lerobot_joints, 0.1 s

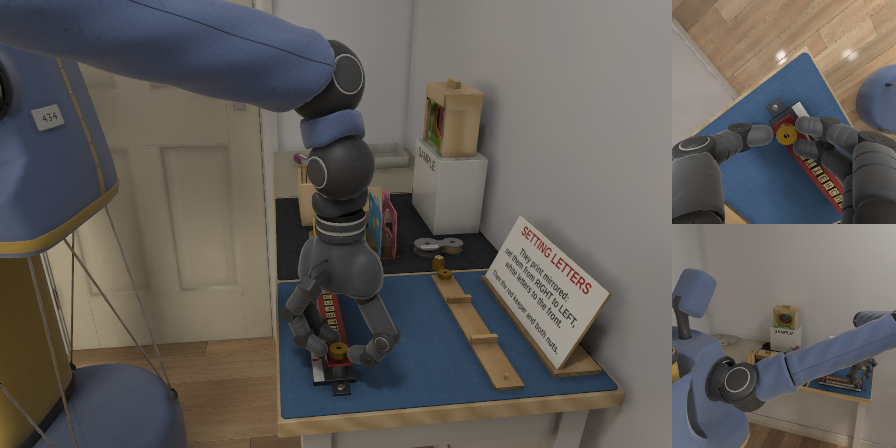R joints 126 50 -137 100 -68 18 -18, 761 -463 41, 0 0 -100, -88 47 -1, 24, tips 0 -24 159, 15 22 160, -15 22 160. Torso joints 534. Base. Camera 792 -1012 481, -6 91 -41, 100 7 0
{"j1.pos": 125.5, "j2.pos": 50.4, "j3.pos": -136.9, "j4.pos": 100.3, "j5.pos": -68.4, "j6.pos": 17.5, "j7.pos": -17.6, "grip.pos": 16, "thumb_x.pos": 0.0, "thumb_y.pos": -24.4, "thumb_z.pos": 158.9, "index_x.pos": 15.2, "index_y.pos": 22.3, "index_z.pos": 159.9, "middle_x.pos": -15.2, "middle_y.pos": 22.2, "middle_z.pos": 160.3, "t1.pos": 534.3, "forward.pos": 0.0, "left.pos": 0.0, "turn_left.pos": 0.0}

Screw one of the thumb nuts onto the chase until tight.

{"j1.pos": 126.9, "j2.pos": 49.5, "j3.pos": -139.4, "j4.pos": 100.5, "j5.pos": -66.4, "j6.pos": 18.6, "j7.pos": -41.5, "grip.pos": 16, "thumb_x.pos": 0.0, "thumb_y.pos": -24.3, "thumb_z.pos": 158.9, "index_x.pos": 15.2, "index_y.pos": 22.1, "index_z.pos": 159.9, "middle_x.pos": -15.2, "middle_y.pos": 22.3, "middle_z.pos": 160.2, "t1.pos": 534.1, "forward.pos": 0.0, "left.pos": 0.0, "turn_left.pos": 0.0}
